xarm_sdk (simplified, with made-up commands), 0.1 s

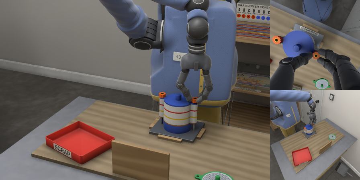R 577 40 172, 0 0 -100, -8 100 0, 14, tips 0 -18 177, 15 18 177, -15 18 178. Base. Camera 2094 103 874, -90 -17 -41, -18 98 -1
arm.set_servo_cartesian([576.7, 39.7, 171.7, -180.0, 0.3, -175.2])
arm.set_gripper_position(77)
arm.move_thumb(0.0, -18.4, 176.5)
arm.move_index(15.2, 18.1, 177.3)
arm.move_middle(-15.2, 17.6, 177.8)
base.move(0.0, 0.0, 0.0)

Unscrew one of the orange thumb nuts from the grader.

arm.set_servo_cartesian([577.1, 40.8, 171.5, -180.1, 0.2, -151.7])
arm.set_gripper_position(0)
arm.move_thumb(0.0, -2.8, 170.0)
arm.move_index(15.2, 9.2, 174.0)
arm.move_middle(-15.2, 7.0, 173.4)
base.move(0.3, 0.1, 0.0)
